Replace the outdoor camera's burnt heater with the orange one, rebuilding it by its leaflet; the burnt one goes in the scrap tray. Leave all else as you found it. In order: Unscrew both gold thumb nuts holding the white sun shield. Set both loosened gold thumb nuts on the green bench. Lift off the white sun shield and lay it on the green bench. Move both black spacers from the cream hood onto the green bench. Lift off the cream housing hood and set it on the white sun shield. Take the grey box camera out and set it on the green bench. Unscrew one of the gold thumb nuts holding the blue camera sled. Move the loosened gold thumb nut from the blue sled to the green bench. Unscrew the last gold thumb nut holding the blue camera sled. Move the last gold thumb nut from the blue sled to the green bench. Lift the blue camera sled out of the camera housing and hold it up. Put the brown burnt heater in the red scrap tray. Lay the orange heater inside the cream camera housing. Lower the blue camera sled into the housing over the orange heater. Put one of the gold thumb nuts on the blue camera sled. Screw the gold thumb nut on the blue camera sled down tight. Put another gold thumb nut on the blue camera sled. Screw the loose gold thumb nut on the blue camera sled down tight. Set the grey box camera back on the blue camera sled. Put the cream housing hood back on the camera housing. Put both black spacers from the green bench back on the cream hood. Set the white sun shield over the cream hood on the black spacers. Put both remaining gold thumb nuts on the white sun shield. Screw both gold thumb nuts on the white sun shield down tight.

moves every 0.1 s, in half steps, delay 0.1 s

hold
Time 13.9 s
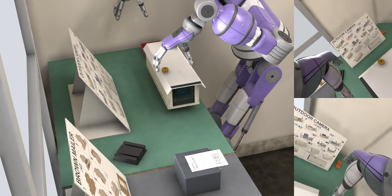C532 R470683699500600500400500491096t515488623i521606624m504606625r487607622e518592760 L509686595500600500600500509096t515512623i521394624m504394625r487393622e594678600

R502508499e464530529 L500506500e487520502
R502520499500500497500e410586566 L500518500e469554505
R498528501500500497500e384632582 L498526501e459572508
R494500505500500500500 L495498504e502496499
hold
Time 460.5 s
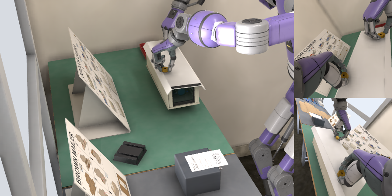C532 R513709684501600501420501440018t514529624i524562625m506562625r490542557e567663765 L501709632500600499576499435017t516470624i525439625m506439626r490460559e565649559

R502500499500582502500 L500500498500580498500
R500500500500586502500t503513497r500501499e458516470 L500500498500584498500
R500500498502588500500 L500500500502588499500r500499499e478564534
R500500498502598500500 L500500498502598499500
R500500498502602500500 L500500498500602498500
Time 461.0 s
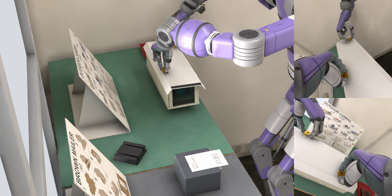C532 R513709684500600499402500517018t515529624i524562625m506562625r490543556e555668755 L501709632500600500505500400016t516470624i525439625m506439625r490458556e561661565

R500498498502568500500e448518443 L500498498500568498500
R500498498502528500500 L500498498500528498500
hold
hold
hold
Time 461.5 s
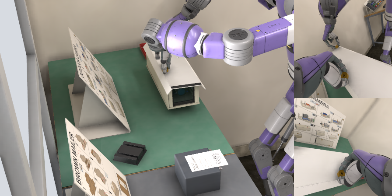C532 R513709684500600500407500538018t515529624i524562625m506562625r490543556e549671748 L501709632500600500484500401017t515471624i525439625m506439625r490458556e557663573

L500498498500498500500
hold
hold
hold
Rt504513496i498493498
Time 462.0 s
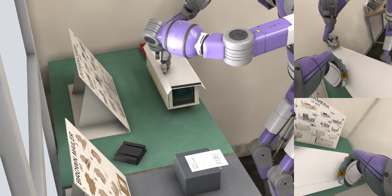C532 R513709684500600500407500538018t515529624i524562625m506562625r490543556e549671748 L501709632500600500484501401017t515471624i525439625m506439625r490458556e558663573

Rt502508498i499496499m500496499 Lt499492498i498505498m500505498r500499500
R500498498500496500500t500501500i500499500m500499500 L500498498498498500500t500499500i500501500m500501500r500499500
Rt500499500i501501500m500501500 L500498498498496500500t500501500i500499500m500499500r500501500
R500500498500494500500t500499500i500501500m500501500 L500498498500494500500t500501500i500499500m500499500r500501500
R502500499500478500500t500498500i500502500m500502500 L500500498500478500500t500502500i500498500m500498500
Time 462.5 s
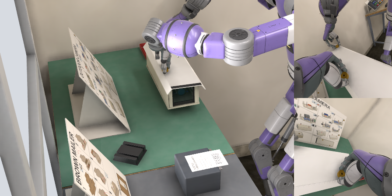C532 R513709683500600500406500535022t514527624i524564626m506564626r490543556e549670748 L501709632500600500487500401020t515472624i525437626m506437626r490458556e558663573

R502500499500440500500t500498500i500503500m500502500 L500500498500438500500t500503500i500498500
R502500500500410500500t500496500i500504500m500504499 L500500498500408500500t500504500i499494499m500494499r500501503
R502500500500402500500t500498500 L502498500500402500500t500502500i499494499r500501505e535468436
R502500500498408500500 L501500502500410500500i499496499r500502506
R498500501498412500500i500501500r500498504 L500500502502414500500i499499500r500501506
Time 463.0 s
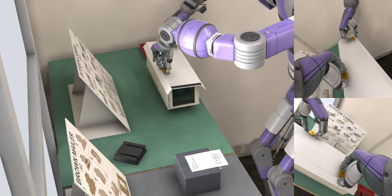C532 R513709683501600501405501467029t514524624i524568626m506568625r490543556e563665762 L501709632500600499553499415030t515475624i524430625m506431625r490460561e565657559

R498500501498412500500r500497506 L500500500502412500500r500500505
R500500502498414500500r500497507 L500500500500412500500
R500500502498408500500t501500500r500499506 L500500500500408500500i500501500
R498500501498404500500 L498500501500404502500m500501500
R498500500500398500500m500501501e463510475 L498500501500396502500
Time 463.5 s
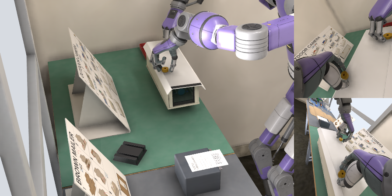C532 R513709683501600500458501409029t515524624i524568626m506568625r490540565e566663764 L501709632501600500598499479030t515475624i524431625m506430625r490460566e563652562

R500500500500390500500 L498500501500390500500
R500498500498388500500 L500500500500388500500
R500500498498384500500 L500500500498384500500
R500500498500386500500e427512427 L500500500498386500500e466508603
R500500498500390500500t500502500i500497500m500497500r500500501 L501502502499390498500t500498500m500501500e474486603
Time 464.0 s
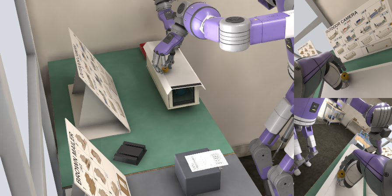C532 R513709683500600499561499421030t515524624i524568626m506569626r490540565e550668750 L501709632500600500564500577029t515475624i524431625m506431625r490460566e554654583

R500498500502422500500t500505500i500494500m500494500 L502500500498422500500t500495500i500504500m500505500e484476576
R502500500502460500500t500505500 L502498500498460500500e495478540
R501500502502488500500t500505500i500494500m500494500 L502500500500486500500t500498500m500505500
R502500500502494500500t500500499i500494500m500494500 Lt500501500i500504500m500505500e500486508
Ri499494500m500497500 L500500500500496500500m500505500
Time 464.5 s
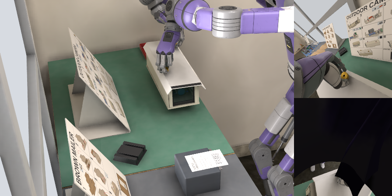C532 R513709683500600500581500441020t515527625i524561626m506562626r490540566e544668742 L501709632500600500539500592022t515473625i524435625m506437625r490460566e552649593

Rt500506499i499498499m500498499r500500499 L500498500500498500500i500504501m501500500
R500502500500534500500t501513497i499497498m500496497r500500497 L500502500500534498500i500504500
R498502500500580500500t501516496i499495497m500495497 L500502500500582498500i500503500
R500500500500608500500t501513497i499495498r500500497 L500500500500608500500t500493499i500502499m500505499
R500500500500614500500i499494498r500500497 L502498500502614500500t501487497i499504498m499507498r500500497
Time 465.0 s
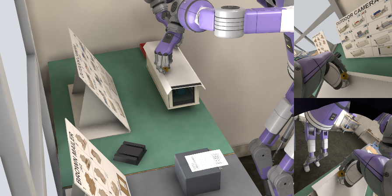C532 R513709683500600501547500411018t514529624i524561625m507562625r490540563e551668751 L501709632501600499576500565021t515474625i524438626m507438625r490460566e554647583

R500500500500616500500t502513497m499493497r500500497 L502500500502616500500t501484496i499507497m499508497e538494400
R500500500500618502500t503515496i498493498r500500497e570470560 L502500500502618500500i498508497r500500497
R502500500500612502500r500501497 L502498500500610500500m500508497r500500497
R502500500498602501500 L500498498500602498500t499487496i498509497
R502500500498596500500r500501497 L500500498500598498500r500500497
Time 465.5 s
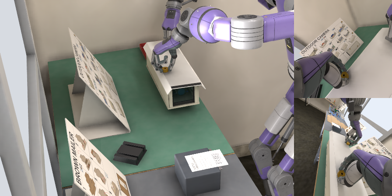C532 R513709683500600501451501413017t514529624i524561625m506562625r490541559e567662765 L501709632501600499596499472017t516470624i524437625m506439625r490459561e563647562

R502500500500588500500 L500500498502588499500
R500500498500584500500 L500500498502580500500r500499497
R500500498500584500500t504513497m500492497r500501499 L500498498502580499500
R500500500500586500500 L500498498500584498500
R500500500502586500500e444518458 L500498500500586498500t498488497r500499498e481560530
